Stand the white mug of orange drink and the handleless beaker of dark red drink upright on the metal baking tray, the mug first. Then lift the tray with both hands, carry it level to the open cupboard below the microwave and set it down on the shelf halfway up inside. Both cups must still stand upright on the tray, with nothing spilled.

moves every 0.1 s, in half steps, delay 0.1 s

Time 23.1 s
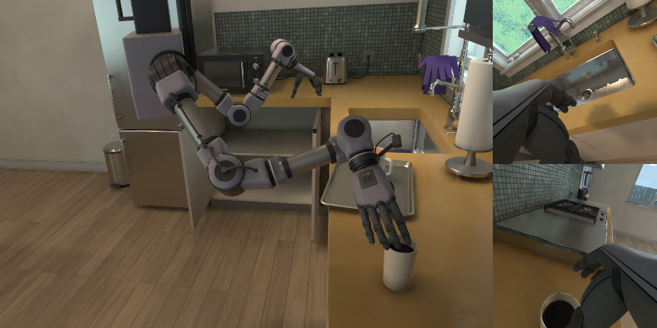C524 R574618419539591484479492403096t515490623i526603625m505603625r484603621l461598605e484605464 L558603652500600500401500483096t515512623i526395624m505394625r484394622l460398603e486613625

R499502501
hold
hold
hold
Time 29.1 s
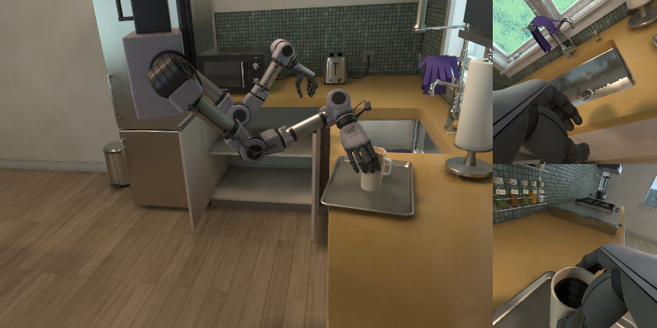C524 R590625517541590489491492401056t514513625i524584625m505584625r487575621l466576610e497616541 L558603652500600500401500483027t515474624i522432626m505433625r487432622l467431609e486613625

R503532525500498500500t505531493
R502530507
R501524499t505533492i498481497m500488498
R500516497t504535491i498480497r500498500
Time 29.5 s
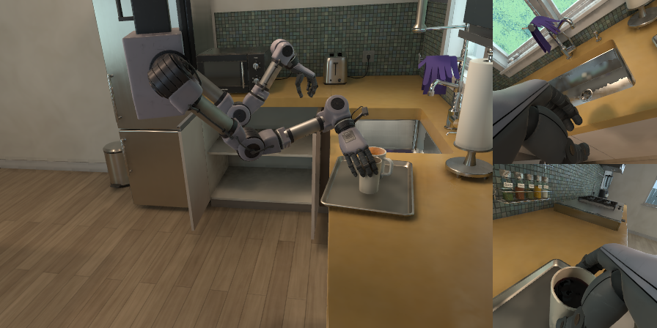C524 R590633522541591489493492401056t515513624i524584625m505584625r487575621l466576610e495616545 L558603652500600500401500483027t515474624i522432626m505433625r487432622l467432609e486613625

hold
R500500500
Rt504534492r500497500
Rt502533492
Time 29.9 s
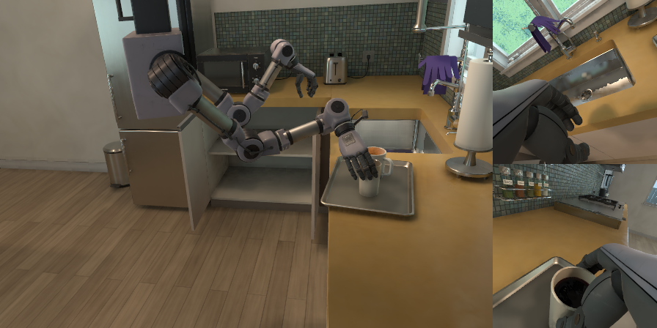C524 R590634522541590489493492401056t515513624i524584625m505584625r487575621l466576610e495616545 L558603652500600500401500483027t515474624i522432626m505433625r487432622l467432609e486613625

hold
Rt502532493i498481498
R500498500
Rt503530494i499482498
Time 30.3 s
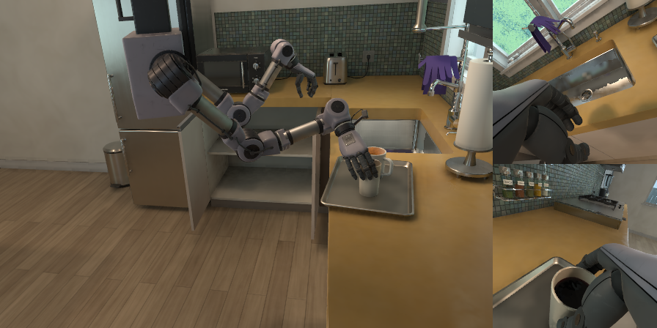C524 R590634522541590489493492401056t514513624i524584625m505584625r487575622l466576610e495616545 L558603652500600500401500483027t515474624i522432626m505433625r487432622l467432609e486613625

Rm500489498
hold
hold
hold
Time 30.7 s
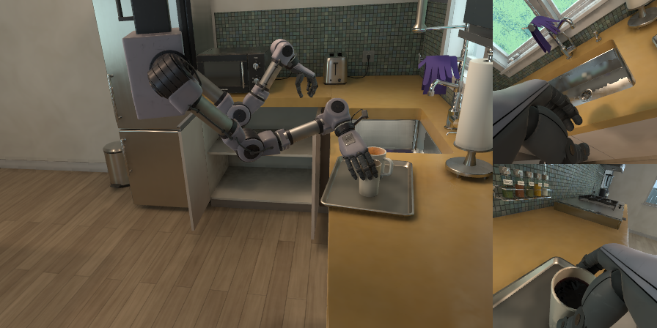C524 R590634522541590489493492401056t514513625i524584625m505584625r487575622l466576610e495616545 L558603652500600500401500483027t515474624i522432626m505433625r487432622l467432609e486613625

Rt503532493i498481498
Rm500488498
Rt503533492
Ri498480497
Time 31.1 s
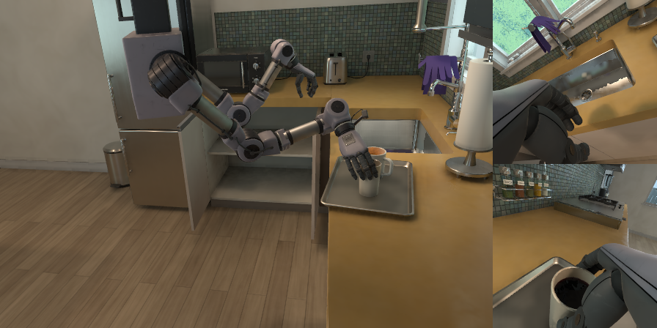C524 R590634522541590489493492401056t514513624i524583626m505584625r487575622l466576610e495616545 L558603652500600500401500483027t515474624i522432626m505433625r487432622l467432609e486613625

hold
hold
hold
hold
